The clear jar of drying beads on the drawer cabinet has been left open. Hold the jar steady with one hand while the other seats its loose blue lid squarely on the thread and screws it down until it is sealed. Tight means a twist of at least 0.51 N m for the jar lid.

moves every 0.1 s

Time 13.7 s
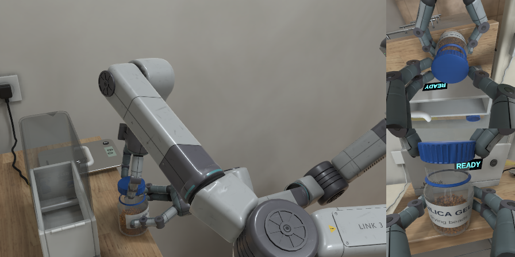C526 R471643432404514476476500597061t500459645i512536646m488537646e600668497 L470623431480598499517502402051t500534645i512465646m488467646e533603363

L500502498504500498500
L501504500
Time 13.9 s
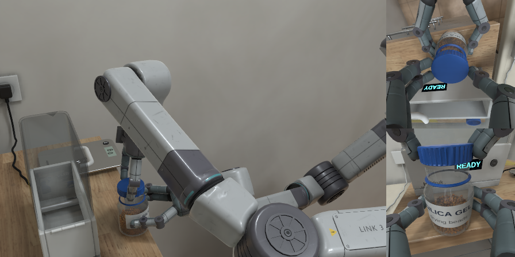C526 R471643432404514476476500597061t500459645i512536646m488537646e600668497 L469624430481598501517505402051t500534645i512465646m488467646e534604362

L502504500
L502503501
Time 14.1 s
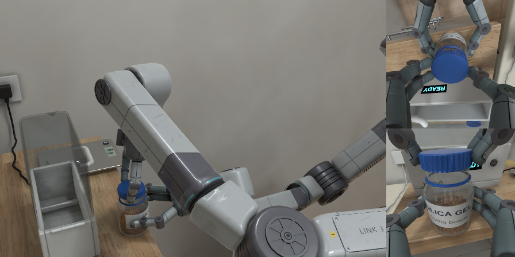C526 R471643432404514476476500597061t500459645i512536646m488537646e600668497 L470626430481598501517505402051t500534645i512465646m488467646e534605361

L501503501
L501504500
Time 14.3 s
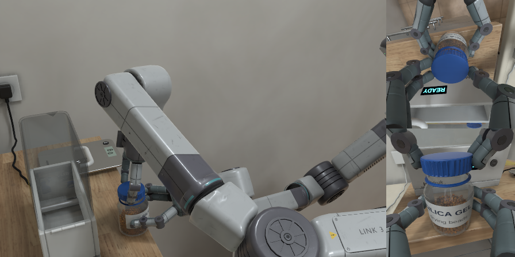C526 R471643432404514476476500597061t500459645i512536647m488537646e600668497 L470627431481598501517505402051t500534645i512465646m488467646e534606361

L502503500
L502503500
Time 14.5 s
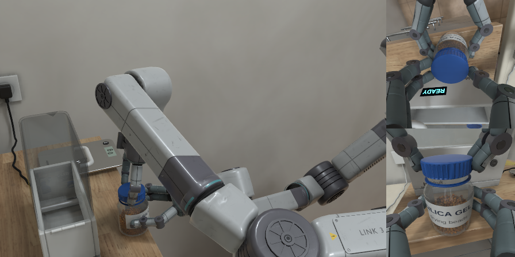C526 R471643432404514476476500597061t500459645i512536647m488537646e600668497 L470627431481598501517505402051t500534645i512465646m488467646e534606361

hold
L501498500
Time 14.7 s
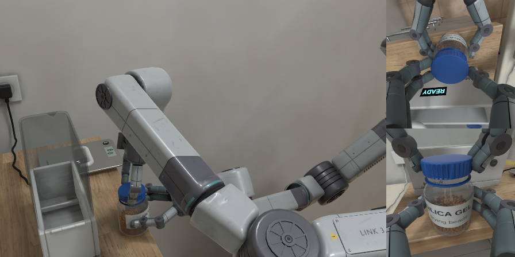C526 R471643432404514476476500597061t500459645i512536647m488536646e600668497 L470627430481598501517505402051t500534645i512465646m488467646e534606361

hold
hold
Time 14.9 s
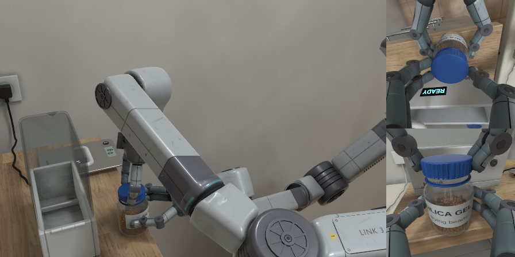C526 R471643432404514476476500597061t500459645i512536647m488536646e600668497 L470627430481598501517505402051t500534645i512465646m488467646e534606361

hold
hold
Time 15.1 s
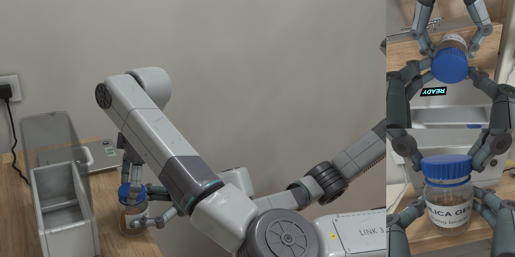C526 R471643432404514476476500597061t500459645i512536647m488536646e600668497 L470627430481598501517505402051t500534645i512465646m488467646e534606361

hold
Lt500496500i500503500m500503500
L501499501500499499500t500499500i500501500m500501500
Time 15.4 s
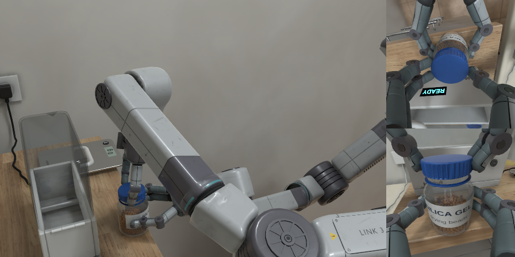C526 R471643432404514476476500597061t500459645i512536647m488536646e600668497 L470627430481598501517505402051t500534645i512465646m488466646e534606361

L500499501499499494500t500501500i500499500m500499500
L500500501499500490500t500501500i500498500m500498500e496493518
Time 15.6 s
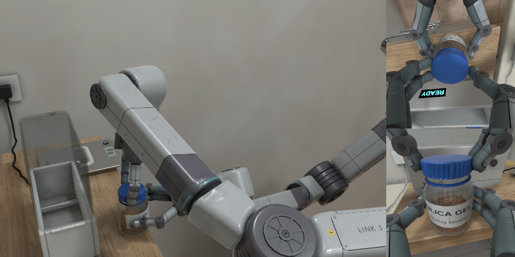C526 R471643432404514476476500597061t500459645i512536647m488537646e600668497 L470627431487599500518503402053t500535645i512464646m488466646e533606363

L500500501499501488500t500502500i500498500m500498500e497489518
L500499501499500489500t500503500i500497500m500497500
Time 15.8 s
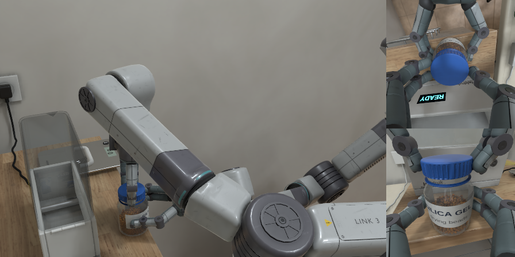C526 R471643432404514476476500597061t500459645i512536647m488537646e600668497 L469628430496600500518500402055t500536645i512463646m488465646e533603366

L500499500500500493500t500504500i500497500m500496500e498493513
Li500498500m500497500
